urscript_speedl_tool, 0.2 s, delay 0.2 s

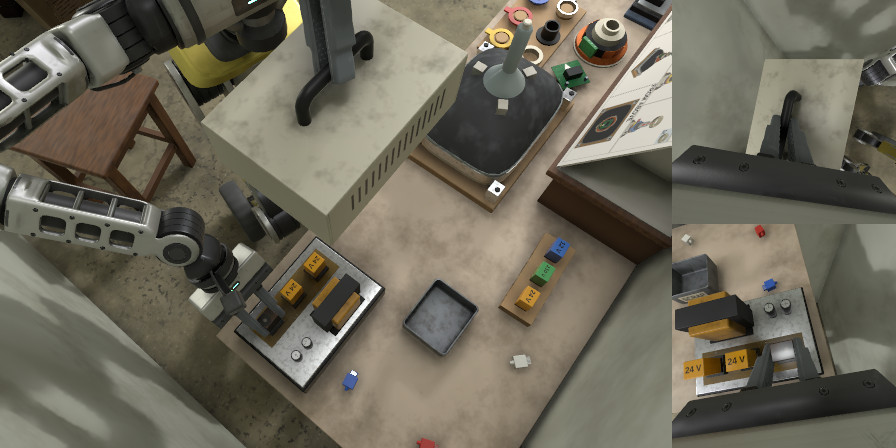R -146 801 159, 44 82 -36, -63 0 -77, 27. L -21 370 293, 10 81 -58, -68 48 56, 12. Base. Camera 1620, -5 93 37, 100 5 0

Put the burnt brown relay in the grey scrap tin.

speedl(in_tool([0.013, 0.012, -0.022, 0.48, -0.04, 0.33]), a=5) # right
rq_move(255) # right
speedl(in_tool([0.000, 0.000, 0.000, 0.00, 0.00, 0.00]), a=5) # left
rq_move(255) # left
set_base([0.000, 0.000, 0.00])
